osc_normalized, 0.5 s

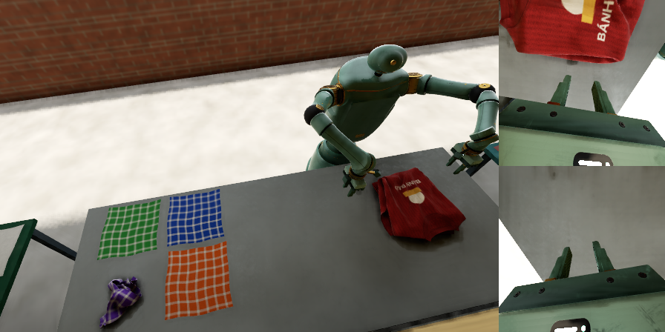R 585 -313 979, 0 -2 -100, 100 0 0, 40. L 585 211 1000, 0 1 -100, -100 0 0, 40. Base. Camera 1113 -840 1955, -62 8 -78, 19 98 -4

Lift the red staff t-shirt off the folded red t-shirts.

[0.002, 0.002, -0.006, 0.000, 0.000, 0.000, 0.27, 0.005, 0.001, -0.010, 0.000, 0.000, 0.000, 0.27, 0.000, 0.000, 0.000]
